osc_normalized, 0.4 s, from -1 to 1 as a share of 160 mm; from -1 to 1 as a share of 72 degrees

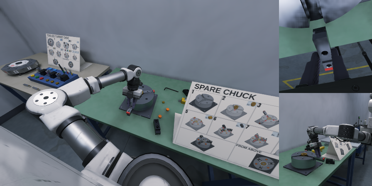R 579 213 136, -34 0 -94, 1 -100 0, 22. Base. Camera 247 29 615, 67 25 -70, 35 -94 0

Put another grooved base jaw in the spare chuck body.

[-0.001, 0.001, -0.050, 0.000, 0.000, 0.000, 1.00, 0.000, 0.000, 0.000]
